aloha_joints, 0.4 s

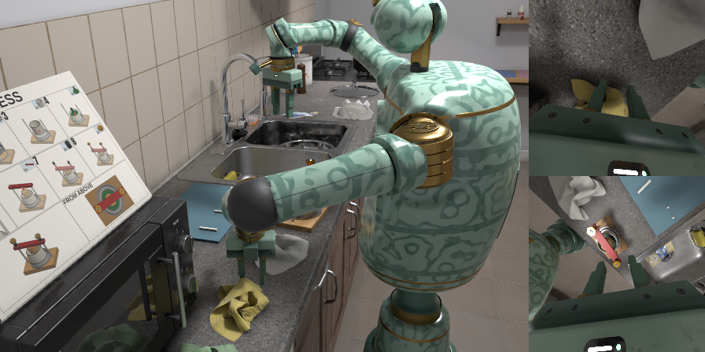R joints 128 56 -105 117 152 -116 42, 379 -250 327, 0 1 -100, 83 -56 0, 40. L joints 87 35 -113 110 97 -80 24, 390 143 30, 2 0 -100, -98 -20 -2, 35. Torso joints 429. Base. Camera 128 1126 726, 20 -90 -39, -98 -21 -4
[1.524, 0.603, -1.968, 1.924, 1.693, -1.391, 0.425, 0.32, 2.230, 0.975, -1.824, 2.035, 2.651, -2.016, 0.726, 0.36, 0.429, 0.000, 0.000, 0.000]

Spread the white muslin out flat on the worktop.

[1.563, 0.523, -1.941, 1.940, 1.758, -1.450, 0.271, 0.32, 2.230, 0.974, -1.824, 2.035, 2.651, -2.016, 0.726, 0.36, 0.429, 0.000, 0.000, 0.000]
